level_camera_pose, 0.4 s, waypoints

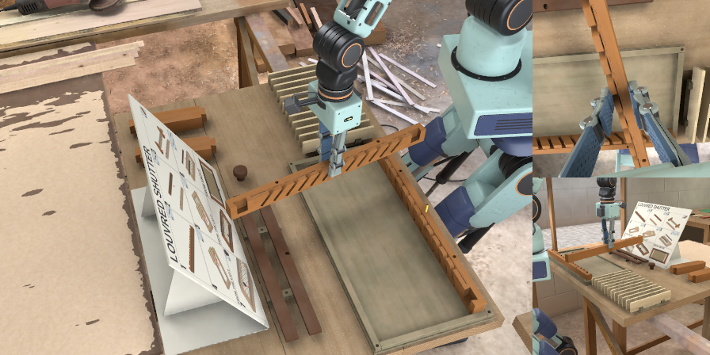R 106 932 918, 0 100 0, -47 0 88, 23. Camera 1056, -2 73 69, 100 2 0
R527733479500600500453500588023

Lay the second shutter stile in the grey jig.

R529734470500600500419499558010
